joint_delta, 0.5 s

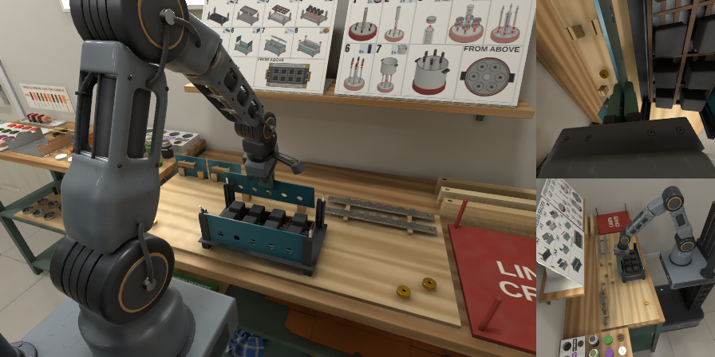R joints 7 16 120 4 27 80, 493 -44 148, 29 0 -96, -96 1 -29, 3. Torso joints 534. Base. Camera -120 -298 560, 79 32 -52, 36 -93 -3

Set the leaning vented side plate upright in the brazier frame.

R510456355470803508497 B500500500
